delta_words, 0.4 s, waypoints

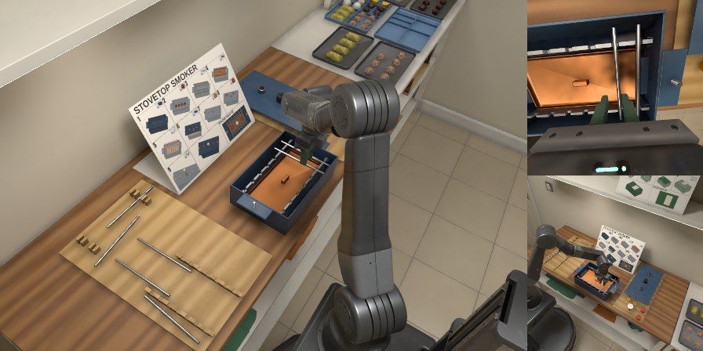R 197 940 903, 0 100 0, 56 0 83, 24. Base. Camera 1036, 5 75 66, 100 -7 0

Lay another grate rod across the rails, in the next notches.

R left 47 up 25 near 71 cw 1 B500500500
